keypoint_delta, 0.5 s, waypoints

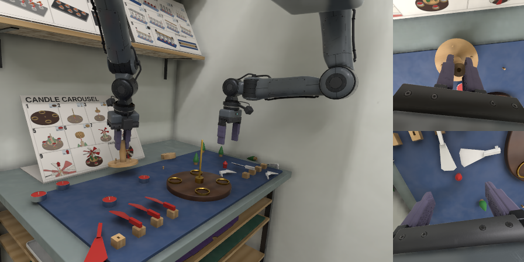R 145 223 1009, 0 100 0, -63 0 -78, 94. L -247 240 874, -9 98 19, 81 -4 59, 20. Base. Camera 1203, 1 19 98, 100 -7 0

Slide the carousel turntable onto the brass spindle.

R500500500501500500501500500 L619432465477498498509496523 B500500500
